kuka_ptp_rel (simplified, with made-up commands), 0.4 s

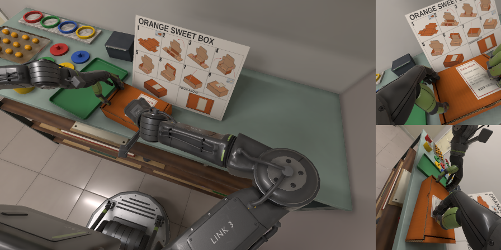R joints 109 39 -116 123 52 -35 39, 448 -33 944, 31 2 -95, 42 89 16, 0, tips 11 43 122, 21 50 125, 4 52 126, -12 51 122, -27 53 110. L joints 90 51 -94 112 61 -48 69, 518 107 945, 1 -35 -94, -98 16 -7, 65, tips 15 -6 124, 21 -86 126, 4 -87 125, -13 -87 121, -26 -83 111. Torso joints 381. Base. Camera 184 -249 1510, 46 7 -89, 28 -96 6

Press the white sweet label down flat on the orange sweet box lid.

R: PTP_REL {A1 7.34, A2 3.96, A3 1.12, A4 4.56, A5 5.81, A6 -5.21, A7 5.77}
R: GRIP(31.5)
R: SET_thumb({thumb_x -1.0, thumb_y -26.9, thumb_z 1.9})
R: SET_index({index_x 0.8, index_y 23.7, index_z 1.4})
R: SET_middle({middle_x -0.8, middle_y 22.2, middle_z 1.9})
R: SET_ring({ring_x -0.6, ring_y 22.9, ring_z 0.9})
R: SET_little({little_x -2.3, little_y 22.1, little_z 0.6})
L: PTP_REL {A1 6.38, A2 3.97, A3 1.53, A4 2.71, A5 8.61, A6 -3.35, A7 -11.13}
L: GRIP(64.3)
L: SET_thumb({thumb_x 3.6, thumb_y 0.2, thumb_z 1.1})
SET_torso({t1 1.5})
